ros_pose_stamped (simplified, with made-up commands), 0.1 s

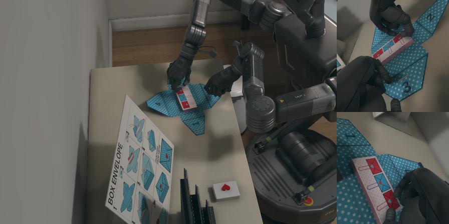R 486 -247 20, 2 1 -100, 91 40 3, 11, tips 17 29 106, 17 65 108, 6 44 74, -10 40 66, -22 39 60. L 372 -154 17, 8 -2 -100, -98 19 -8, 17, tips 17 -24 107, 17 -69 107, 6 -43 74, -10 -40 66, -21 -39 59. Camera 1109 971 1352, -29 -62 -73, -89 45 -3
right_pose: {position: {x: 0.4859, y: -0.2467, z: 0.0201}, orientation: {x: 0.546, y: 0.838, z: 0.010, w: 0.007}}
right_gripper: {position: 0.0108}
right_thumb: {thumb_x: 0.0173, thumb_y: 0.0287, thumb_z: 0.1062}
right_index: {index_x: 0.0174, index_y: 0.0654, index_z: 0.1077}
right_middle: {middle_x: 0.0063, middle_y: 0.0436, middle_z: 0.0741}
right_ring: {ring_x: -0.0099, ring_y: 0.0400, ring_z: 0.0665}
right_little: {little_x: -0.0217, little_y: 0.0387, little_z: 0.0601}
left_pose: {position: {x: 0.3718, y: -0.1537, z: 0.0169}, orientation: {x: -0.634, y: 0.772, z: -0.033, w: 0.024}}
left_gripper: {position: 0.0169}
left_thumb: {thumb_x: 0.0166, thumb_y: -0.0243, thumb_z: 0.1066}
left_index: {index_x: 0.0171, index_y: -0.0692, index_z: 0.1073}
left_middle: {middle_x: 0.0063, middle_y: -0.0433, middle_z: 0.0739}
left_ring: {ring_x: -0.0102, ring_y: -0.0399, ring_z: 0.0661}
left_little: {little_x: -0.0214, little_y: -0.0387, little_z: 0.0595}

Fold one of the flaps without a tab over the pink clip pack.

right_pose: {position: {x: 0.4862, y: -0.2464, z: 0.0056}, orientation: {x: 0.547, y: 0.837, z: 0.010, w: 0.006}}
right_gripper: {position: 0.0104}
right_thumb: {thumb_x: 0.0173, thumb_y: 0.0291, thumb_z: 0.1059}
right_index: {index_x: 0.0171, index_y: 0.0647, index_z: 0.1074}
right_middle: {middle_x: 0.0062, middle_y: 0.0435, middle_z: 0.0734}
right_little: {little_x: -0.0215, little_y: 0.0386, little_z: 0.0601}
left_pose: {position: {x: 0.3689, y: -0.1550, z: 0.0076}, orientation: {x: -0.633, y: 0.773, z: -0.032, w: 0.024}}
left_thumb: {thumb_x: 0.0166, thumb_y: -0.0241, thumb_z: 0.1066}
left_index: {index_x: 0.0168, index_y: -0.0686, index_z: 0.1075}
left_middle: {middle_x: 0.0064, middle_y: -0.0433, middle_z: 0.0740}
left_ring: {ring_x: -0.0104, ring_y: -0.0400, ring_z: 0.0655}
left_little: {little_x: -0.0210, little_y: -0.0388, little_z: 0.0595}
